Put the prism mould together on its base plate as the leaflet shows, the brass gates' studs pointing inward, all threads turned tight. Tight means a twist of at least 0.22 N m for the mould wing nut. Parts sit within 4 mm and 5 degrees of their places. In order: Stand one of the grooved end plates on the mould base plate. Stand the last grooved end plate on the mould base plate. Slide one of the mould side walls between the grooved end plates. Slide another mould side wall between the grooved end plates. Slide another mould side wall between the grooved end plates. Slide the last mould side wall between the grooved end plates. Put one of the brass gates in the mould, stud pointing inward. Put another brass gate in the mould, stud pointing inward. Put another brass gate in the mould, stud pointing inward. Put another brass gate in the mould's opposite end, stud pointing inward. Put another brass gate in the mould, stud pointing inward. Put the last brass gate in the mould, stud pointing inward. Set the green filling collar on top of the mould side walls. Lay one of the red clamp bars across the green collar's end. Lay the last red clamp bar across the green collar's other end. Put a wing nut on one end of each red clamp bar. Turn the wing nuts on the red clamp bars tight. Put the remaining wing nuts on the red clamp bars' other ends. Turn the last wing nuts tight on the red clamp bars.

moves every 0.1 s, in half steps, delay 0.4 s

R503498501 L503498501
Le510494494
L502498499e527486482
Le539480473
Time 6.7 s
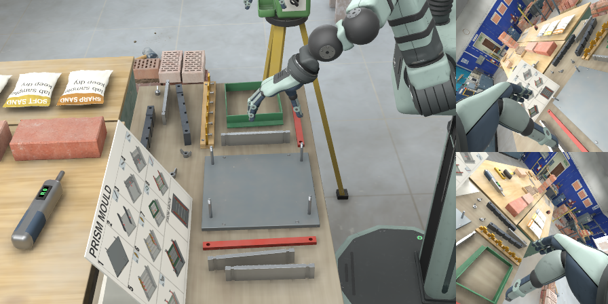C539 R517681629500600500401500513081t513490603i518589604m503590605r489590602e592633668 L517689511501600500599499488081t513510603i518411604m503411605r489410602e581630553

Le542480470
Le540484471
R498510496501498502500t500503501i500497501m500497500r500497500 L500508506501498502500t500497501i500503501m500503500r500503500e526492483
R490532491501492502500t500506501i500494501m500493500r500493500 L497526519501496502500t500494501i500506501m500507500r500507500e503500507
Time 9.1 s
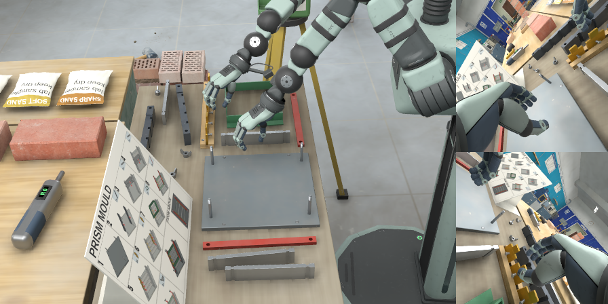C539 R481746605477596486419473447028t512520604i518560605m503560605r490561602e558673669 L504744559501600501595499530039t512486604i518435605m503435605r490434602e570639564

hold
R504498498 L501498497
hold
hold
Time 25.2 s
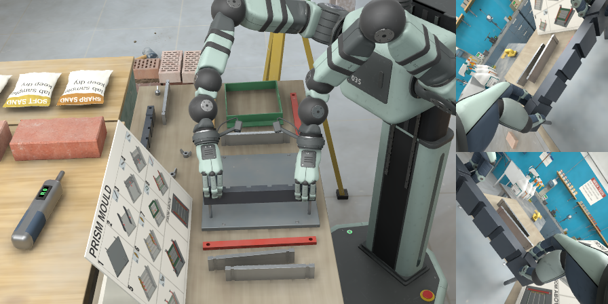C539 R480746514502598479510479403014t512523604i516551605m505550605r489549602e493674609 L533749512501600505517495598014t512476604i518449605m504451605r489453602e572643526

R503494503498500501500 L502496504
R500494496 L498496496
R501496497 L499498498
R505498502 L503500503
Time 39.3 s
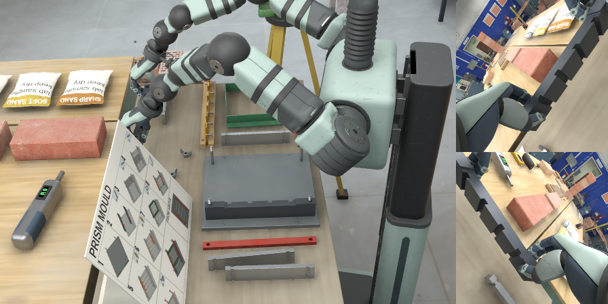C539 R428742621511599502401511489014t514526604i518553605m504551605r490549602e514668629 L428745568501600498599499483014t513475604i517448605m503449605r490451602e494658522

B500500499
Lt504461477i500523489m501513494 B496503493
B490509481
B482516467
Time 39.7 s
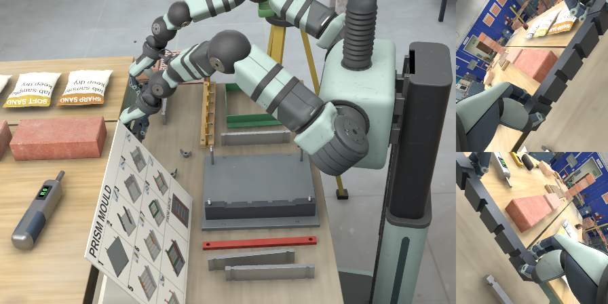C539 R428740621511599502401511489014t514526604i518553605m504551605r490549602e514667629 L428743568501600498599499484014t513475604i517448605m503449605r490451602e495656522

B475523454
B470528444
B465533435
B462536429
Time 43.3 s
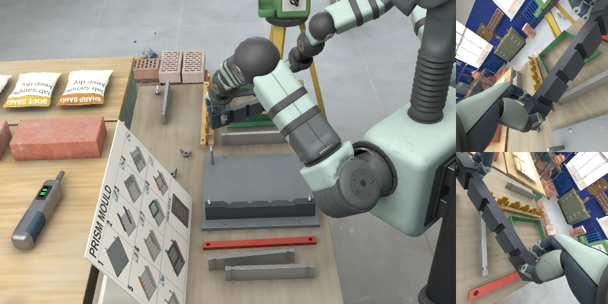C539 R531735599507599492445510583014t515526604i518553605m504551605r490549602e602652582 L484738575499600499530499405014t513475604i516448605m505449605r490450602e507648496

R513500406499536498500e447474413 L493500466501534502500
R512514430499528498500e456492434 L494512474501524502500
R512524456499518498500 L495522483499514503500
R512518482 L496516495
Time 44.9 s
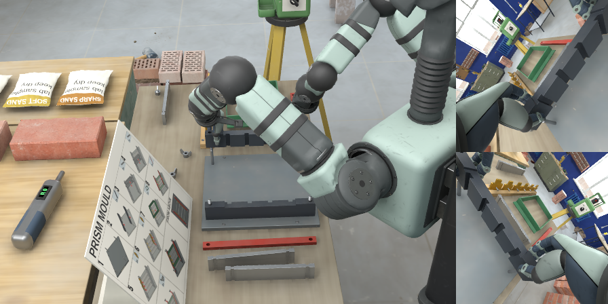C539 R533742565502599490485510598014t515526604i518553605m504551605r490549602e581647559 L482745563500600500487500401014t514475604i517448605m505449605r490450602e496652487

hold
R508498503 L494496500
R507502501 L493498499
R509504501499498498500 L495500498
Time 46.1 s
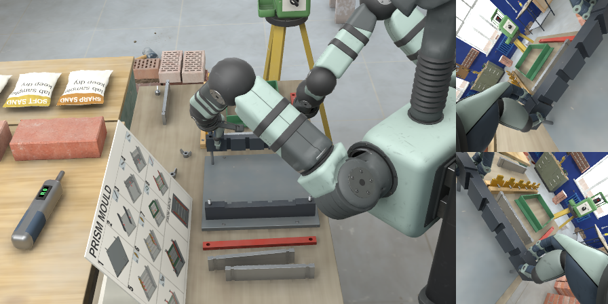C539 R533746565502600490484510598014t515526604i519553605m504551605r491549602e579649559 L482749564499600500487500401014t514474604i518448605m505449605r490450602e495654488

R513500499 L497496497
R515500505 L501498502
R514502503 L500500500
R510504498 L497502497
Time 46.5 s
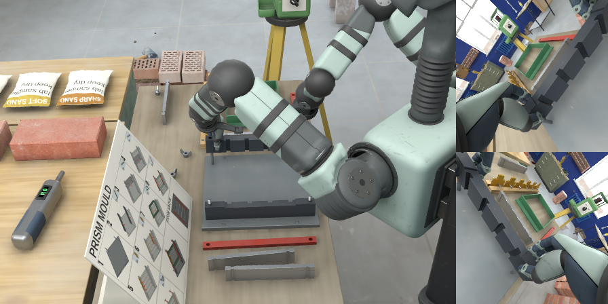C539 R533746565502600491484509598014t515526604i519553605m504551605r491549602e578650559 L482749564499600500487500401014t514474604i518448605m505449605r490450602e495655489

R507502497 L494498496
hold
hold
hold
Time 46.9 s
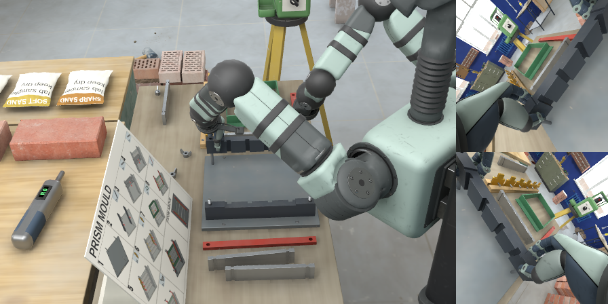C539 R533747565502600490484510598014t515526604i519553605m504551605r491549602e578650560 L482750564499600500487500401014t514475604i518448605m505449605r490450602e495655489

R511508500 L497508497
R511522500497500497500 L497522497
R511536500 L497536497498498501500
R508540499 L495540498
R508534499 L495534498
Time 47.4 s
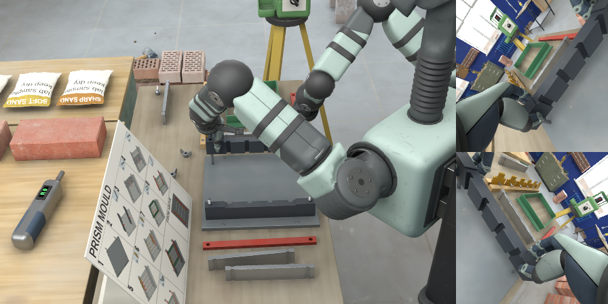C539 R533748565502600490484510598014t515526604i519553605m504551605r491549602e577650560 L482751564499600500487500401014t514474604i518448605m505449605r490450602e494656489

R510522498 L497520497
R512510497 L498506496
Rt498538477
L497496497
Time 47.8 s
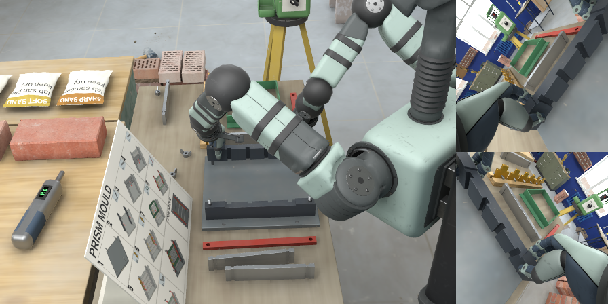C539 R533754565503599490484511598014t515526604i519553605m504551605r491549602e574655560 L482757564500600499487499401014t514474604i518448605m505449605r490450602e493660492

hold
R510502498t499530486i498481492m500491496r500495498 L497502497t500469486i499516494m499511496r500507497
Rt498511497i499493498m500497499r500498499 Lt499489497i500506499m499504499r500502499
Rt500499500i501500500m500501500r500501500 Lt500501500i500499500m501500500r500499500
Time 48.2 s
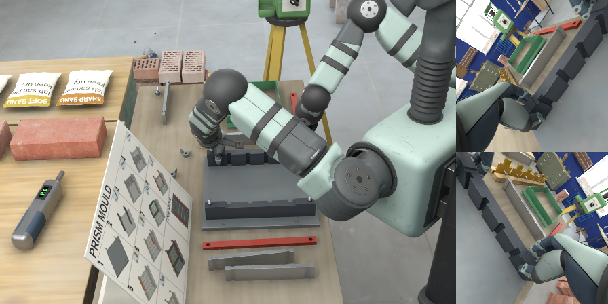C539 R533758565502599490484511598014t515526604i519553605m504551605r491549602e572657561 L482761564500600500487500401014t514474604i518448605m505449605r490450602e492662493

Ri501500500 Lm501499500
R508502499t499499500i500501500r500501500 Li500499499m501499499r500499500
Rm500501500 Lt499500499m500499499r500499500
Rt499498500i500502500m500503500r500503500 Lt499502500i500497500m500497500r500497500
Rt499494499i500506499m500507499r500508500 Lt499507499i500493500m500493499r500493500
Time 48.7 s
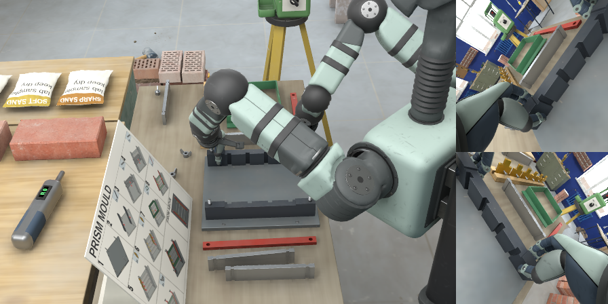C539 R533758565502599490484510598016t515525605i518554606m504552606r490550602e572657561 L482761564499600500487500401016t515476605i518447606m504448606r490450602e492663493

Rt498494499i499507499r500509500 Lt499506500i500492500r500492500
Rt498497500i499504500m499504500r499506500 Lt499503500i500496500m499496500
R503496501t499498500m499502500r499504500 L504494500t499501500i500498500m499497500r499496500
R503480501t499498500i500501500m499503500r499504500 L503478501t499502500i500499500m499497500r499496500
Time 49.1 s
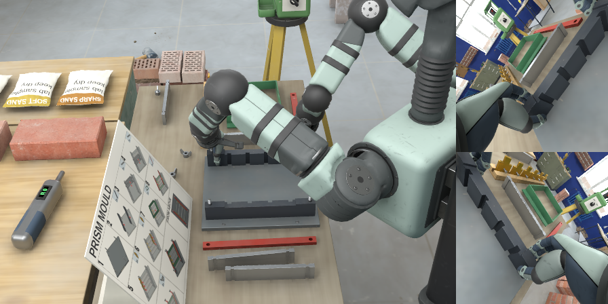C539 R534759565503599489485511598020t515523605i519556606m504554606r490551602e572657561 L481762564499600500488499401020t514477604i518445605m505446605r490448602e492663493

R502460499t500502500i500499500m500499500r500499500 L502456499t499498500i500501500m499501500r499502500
R503436501501500502500t500501500i500498500m500500501 L504430498t500497500i500504500m500503500r500503500
R499424509502502504500t501511498i499494499m500497499 L506418504499500498500t501489499i500505500m500503500
R487440536503502514500t500500501i500499500m500499500 L519430531497502488500t500500501i500500501m500501500
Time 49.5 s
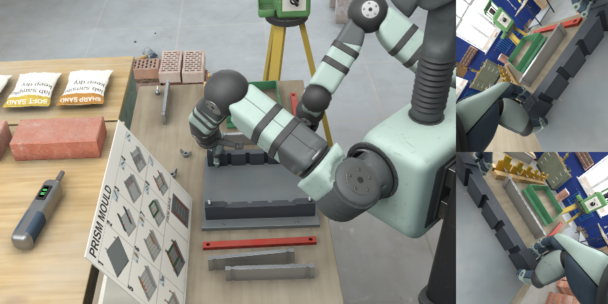C539 R534759565503599489485511598031t513518604i518562605m504560605r490560602e573657561 L481762563499600499488499401031t513482604i518438605m504440605r490440602e492663493

R472468563505502524500t500501500i500499500m500499500 L531456561497504477500t500501500i499500500
R463488584506504530500t501513496i500492498m500495499e523512547 L538482582497504471500t501488497i499509498m500505499
R461502585506504530500t500499500i500499500m500499500e518524549 L540500587496504469500t500501500i500502500m500501500
R469522571506502526500t500505500i500498500m500498500 L538520577496506474500
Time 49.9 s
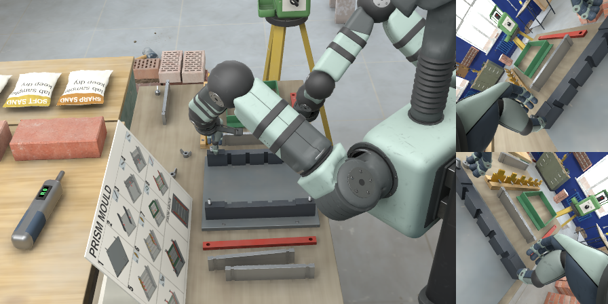C539 R534747566502599490485511598027t513520604i518560605m504560605r490559602e579650560 L481749564500600499488499401026t513479604i518441605m504441605r489441602e495655489

R478538552506500521500t499492502i500504501m500502501 L532536558497504477500
R488542529503500514500 L522542532498502486500i500498500
R496536510 L511538511t500501500
R500520500502500504500 L503522501
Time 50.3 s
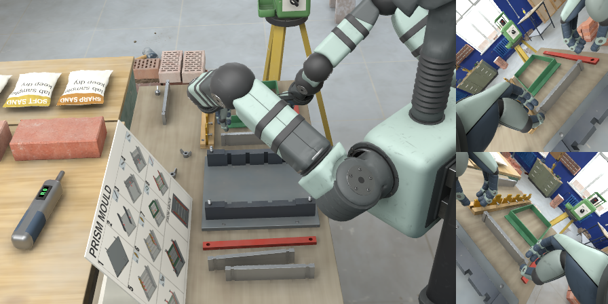C539 R526743581483598494486504599015t514528602i518554604m504557604r490559602e584650568 L489744579519598496485499401015t514473603i517446604m503444604r490441602e495663497

hold
hold
L504498498
hold
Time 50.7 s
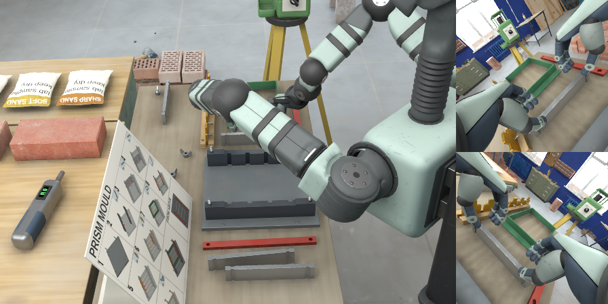C539 R522752590474596496486500599024t513521604i518558605m504558605r490559602e582657573 L494752588529595493483498402025t513480604i517442605m503442605r490441602e494676505

hold
R502500499 L504498498
R504500500
hold
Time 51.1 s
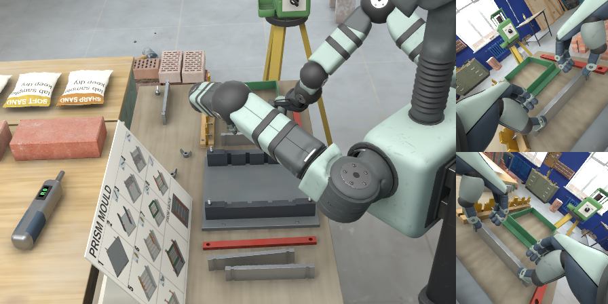C539 R522753589473596497485499599025t513521604i518558605m504558605r490559602e582658573 L494753588529595494483499401025t513480604i517442605m503442605r490441602e494677505

L504498498
hold
hold
R501520502 L500518500502500499500
R501542502 L499540503
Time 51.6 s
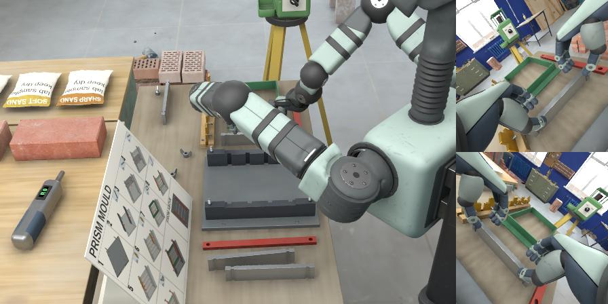C539 R522753590473596496485499599025t513521604i518558605m504558605r490559602e582658574 L494753588529595494483499401025t513480604i517442605m503442605r490441602e494677505

R501550502 L501548502
R500540500 L502540499
R504522498500502500500 L501522497
hold
R503498497500500500500
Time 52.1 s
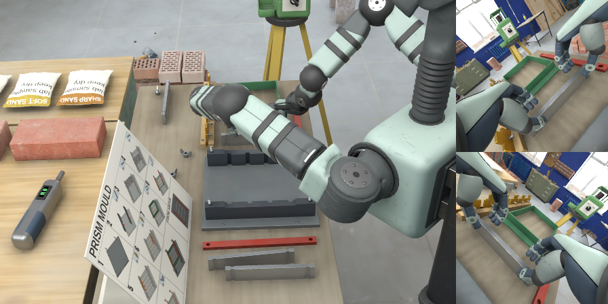C539 R522757590473596497486499599025t513521604i518558605m504558605r490559602e580661574 L494757588530595494483499401025t513480604i517442605m503442605r490441602e494680506

Rt500501500m500498500r500498500 Lt500499500i500501500m500501500r500502500
Rt500505500i500496500m500495500r500495500 Lt500496500i500505500m500504500r500505500
Rm500495500r500495500
Rm500495500r500495500 Lt500496500i500505500m500504500r500505500
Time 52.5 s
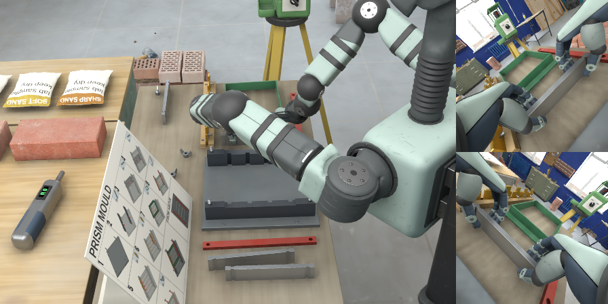C539 R522763590473596497486500599025t513521604i518558605m504558605r490559602e578665575 L494763589530595494483500401025t513480604i517442605m503442605r490441602e494684507

Rt500503500i500496500m500495500r500495500 Lt500497500i500505500m500504500r500505500
Rt500503500i500496500m500495500r500495500 Lt500497500i500505500m500504500r500505500
Rt500503500i500496500m500495499r500494500 Lt500497500i500505500m500504500r500505500
Rt500504500i500496500m500494500r500494500 Lt500496500i500505500m500504500r500505500
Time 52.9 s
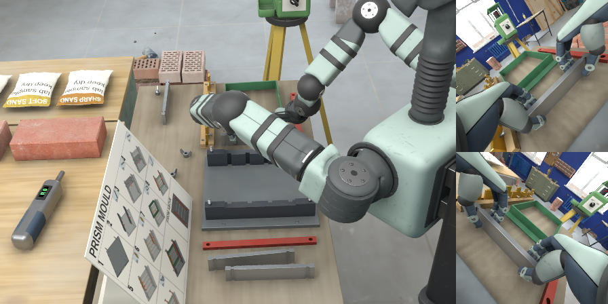C539 R522763590473596496486500599019t513524604i518555605m504555605r490555602e578665575 L494763589530595494483500401019t513477604i517446605m503445605r490445602e494684507

Rt500504500i500496500m500495500r500494500 Li500500499m500504500r500505500
Rt500499500i500496500m500501500r500495500 Lt499501500i500499499m500504500r500505500
Rt500506498i500498499m500498498r500498499 Lm500505500
Rt501516494i500493497m500495497r500497499 Lt500495499i500503500m500501500
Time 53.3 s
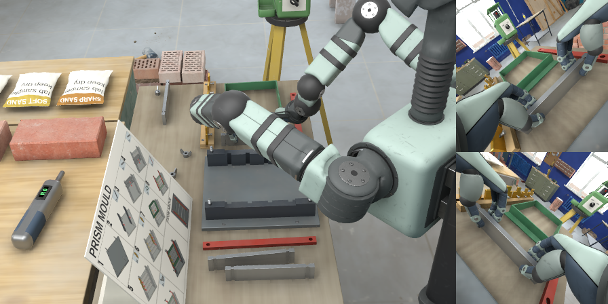C539 R522763590473596496486500599010t513527604i518551605m504549605r490549602e578665575 L494763589530595494483500401011t513473604i517450606m503450605r490451602e494684507

Rt503526489i499489495m500492497r500497498 Lt501483494i500509497m500502498r500502499
Rt503526488i499488494m500492496r501495498 Lt503474490i499514495m500504497r501503498
Ri499487494m501492496 Lt503474488i499514494m501507496r501504498
Li499514494
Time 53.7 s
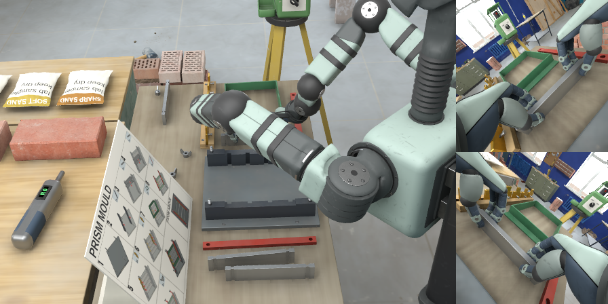C539 R522763590473596496486500599008t513527605i518548605m503547605r489544603e578665575 L494763589530595494483500401009t513474605i518450605m503454605r489456603e494684507

Rt502524489 Li500515494
Lt502476489
hold
R502496499 L506494498
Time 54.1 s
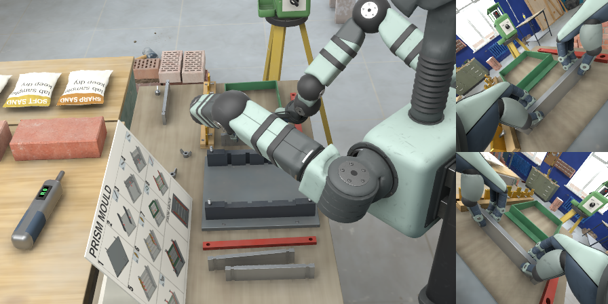C539 R522763590473596496486500599004t513530604i517548604m503546605r489544603e578665575 L494763589530595494483500401005t513470604i517452605m503454605r490456602e494684507

R502482499 L506480498
R503460501 L506460500
R510430504501498502500 L513428499503498501500
R523410510501494502500 L527408502503494501500
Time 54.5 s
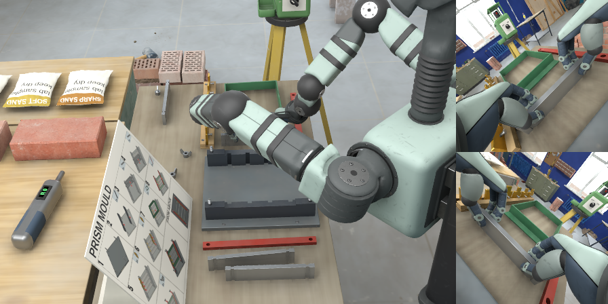C539 R522763590473596496486500599004t513530604i517548604m504546605r490544603e578665575 L493763589530595494483500401005t514470604i521452605m504454605r490456602e494684507

R551414525502486499500 L557414507502486499500i495516493
R579434539502478499500e618460545 L585434513502478499500e528436495
R597462551503472501500e642484561 L607462519502472499500
R605484556503468501500e657508561 L614484520502470499500i501514494r501505498
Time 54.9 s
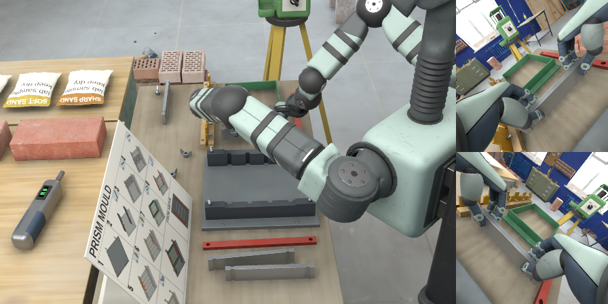C539 R523756591473596496485500599005t513530604i517548604m504546605r490544603e582659574 L494756589529595495484500401005t515470604i521452605m504454605r490457602e494678506

R607494556503468501500e669528550 L619496521502468499500
R604494553503468501500e676546534 L618496519504468500500
R602494549505468502500 L617494517504468500500
R595494543505470502500i500488495r501494497 L612494515502470499500
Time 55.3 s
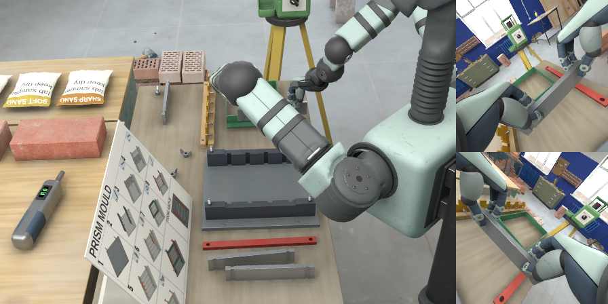C539 R537743597474596493471499596004t513530604i517548604m504546605r490544603e605650582 L509742591530596501499501400004t513470604i514453605m504454605r490456602e500663504

R575496534503476501500 L591496512502476499500
R553496524502482499500 L566498508502482499500
R523496510 L532496504502490499500
L511496500i502515493r500504498
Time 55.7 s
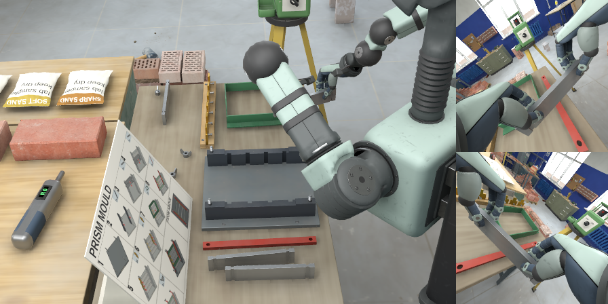C539 R557742608475596489451497587004t513530604i517548604m504546605r490545603e643659590 L530742595528596508519503402004t513470604i515453605m504454605r490457602e513656509

hold
R498494494500500500500
hold
hold
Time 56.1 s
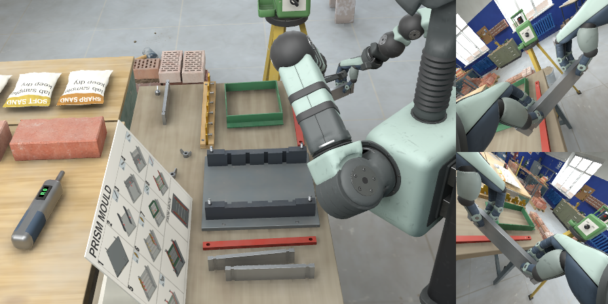C539 R572743615476596487438495578004t513530604i518548605m504546605r490545603e662670587 L548742598525596513535504406004t513470604i515453605m504454605r490457602e524655514

hold
B500499505
B499497513
B498494523
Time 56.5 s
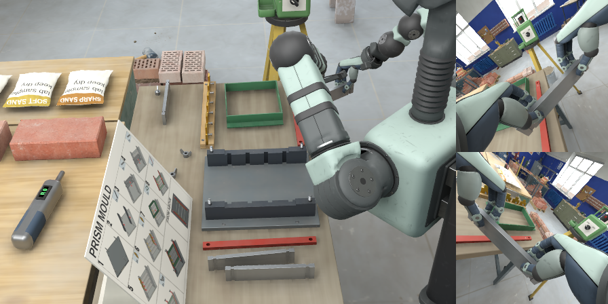C539 R572743614476596487437495578004t513530604i518548605m504546605r490545603e662670587 L547742598525596514535504406004t514470604i517453605m504454605r489458602e525655514

B498492532
B498490541
B497488549
B497486558
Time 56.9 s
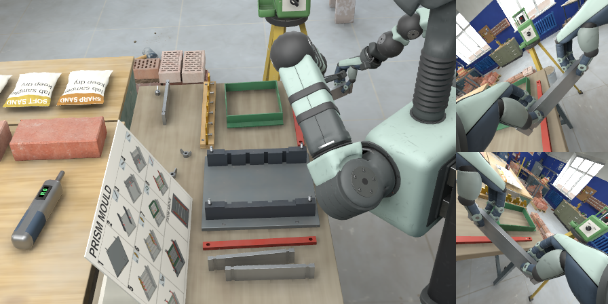C539 R571743614476596486437495577004t513530604i518548605m504546605r490545603e661670588 L547742598525596514536504407004t514470604i517453605m504454605r489458602e525655513

B497485564
B497483570
B496482574
B496481579
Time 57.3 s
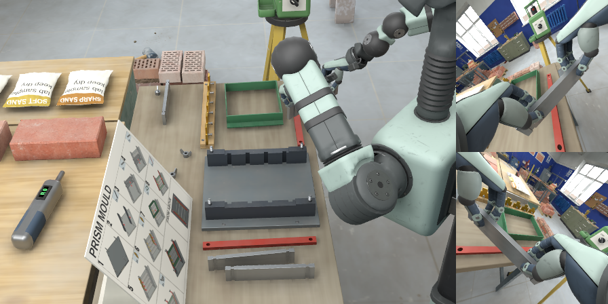C539 R559743612478596484428495569004t513530604i518548605m504546605r490545603e652670597 L536742593523596517547504412004t514470604i517453605m504454605r489458602e525655507

B496481580
B496480582
B496480584
B496480583
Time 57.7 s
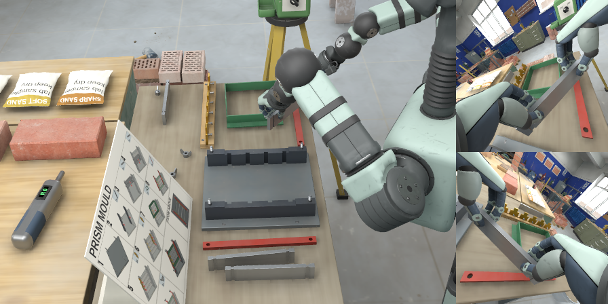C539 R538743605482596480415495553004t513530604i518548605m504546605r490545603e632670609 L521742582519596521564504423004t514470604i517453605m504454605r489458602e527655495

B496480580
B496481578
Rm500491495r501493496 B496482574
B497483569
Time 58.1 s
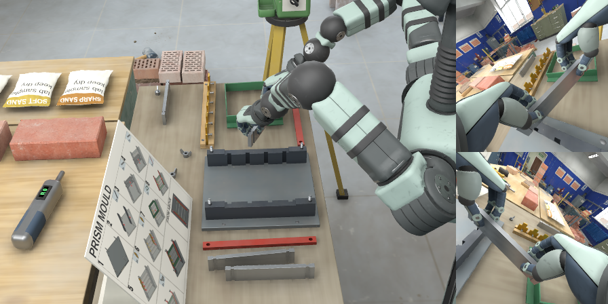C539 R517743592487596476405495531004t513530604i518548605m504546605r490545603e607670618 L505742565513596525581504441004t514470604i517453605m504454605r489458602e533655482

B497485562
R500496496 B497487555
B497488549
B498490540
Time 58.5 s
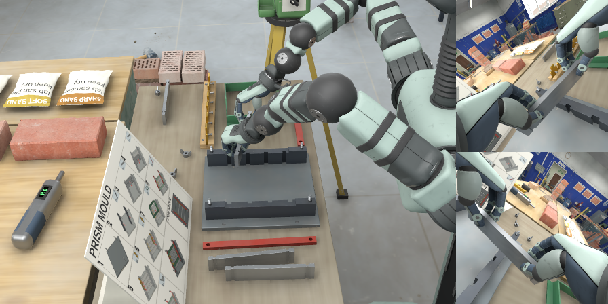C539 R500743575493596473400495508004t513530604i518548604m504546605r490545603e582670621 L495742546507596528592504461004t514470604i518453605m504454605r489458602e541655472

R503494497 B498493531
B499495522
B499497512
Lt501476489m499506497r501504498
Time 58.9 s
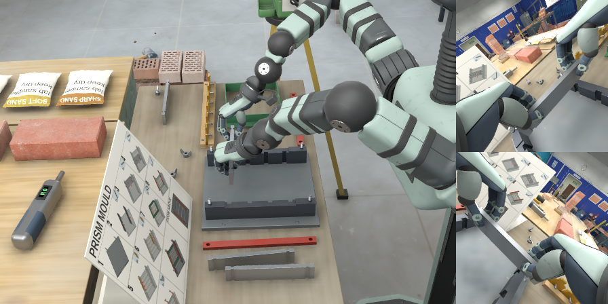C539 R491743561497596473400495492004t513530604i518548604m503546605r490545602e563670620 L491742532503596528597504476004t514470604i518453605m504454605r489458602e548655465

hold
hold
Lm501505498
hold
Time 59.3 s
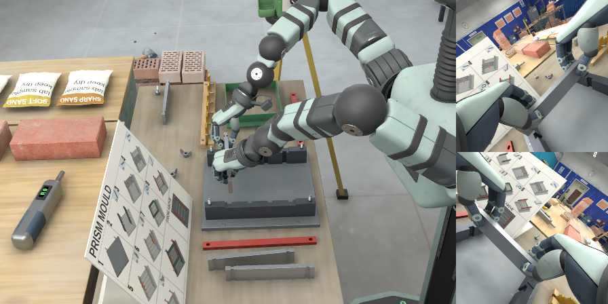C539 R487743553500596473401495484004t513530604i518548604m503546605r490545602e556670618 L489742524500596529599504484004t514470604i518453605m504454605r489458602e551655463

hold
R507512495503506501500 L500514500503506501500
R511526495503510501500 L500532500504510500500
R509530494503510501500 L499534498504508500500
R505524496 L500526500503506501500
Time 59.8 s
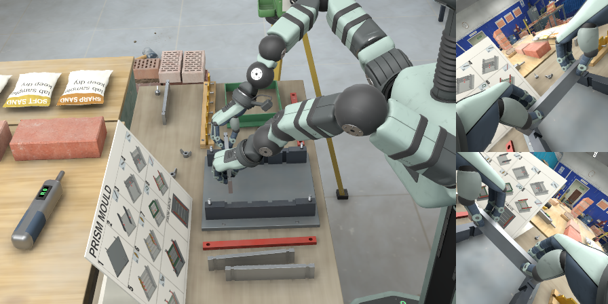C539 R487743553500596473401495484004t513530604i518548604m503546605r490545602e556670618 L489742524500596528599504484004t514470604i518453605m504454605r490458602e551655463

L501512502
R505500496500502500500
hold
hold
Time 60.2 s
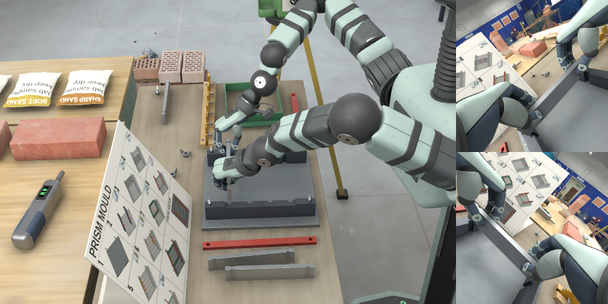C539 R488748553498597474401495489004t513530604i518548604m503546605r490545602e554671617 L489748524502595530598505480004t514470604i518453605m504454605r490457602e549659462

R504498494 L504500498
R503502492 L506504498
R500502494502500499500 L502504499
R496498495 L498500501
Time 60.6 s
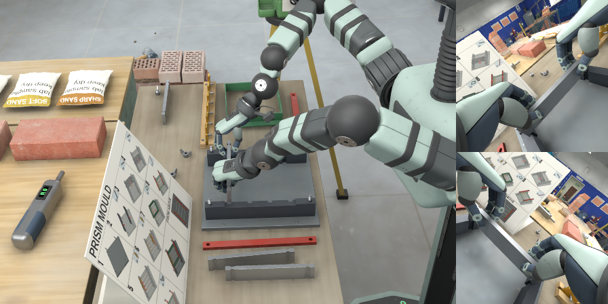C539 R489750553498597474401495490004t513530604i518548604m503546605r490545602e553671617 L489749524502595530598505479004t514470604i518453605m504454605r490457602e548660462

R497498499 L497500503
R501498502 L500502506502500499500e491516495
R504498500 L507502506e489518489
R507496497 L509500501t500476489e491514489
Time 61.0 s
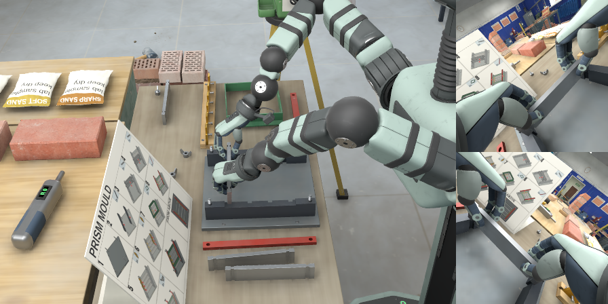C539 R488751553498597475401495489004t513530604i518548604m503546605r490545602e552671617 L489750524502595530598505479004t514470604i518453605m504454605r490458602e548661462

R507498495 L506500500
R502498495t504524489i499489496r501494497 L502500499
R501498493 L501500497
hold
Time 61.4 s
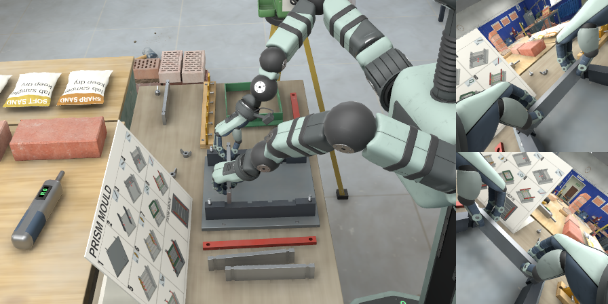C539 R488751554498597474401495489004t513530604i518548604m503546605r490545602e552672617 L489751524502595530598505479004t514470604i518453605m504454605r490458602e547663461

hold
R503506497 L503508501
R503520497 L503520501500500500500
R501530497 L503530501
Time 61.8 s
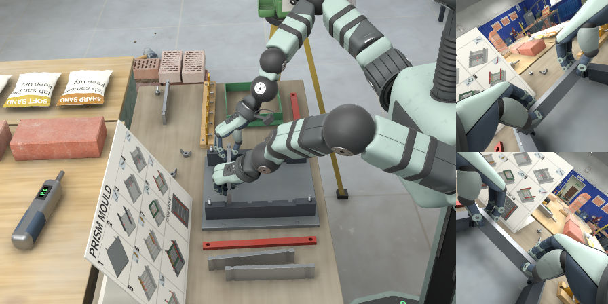C539 R488752553498597475401495489004t513530604i517548605m503546605r490545602e552672617 L489752524502595531598505479004t514470604i518453605m504454605r490457602e546663460

R503532497 L503532501
R503524497500500500500 L503526501
R503514497 L504518500
R503506497
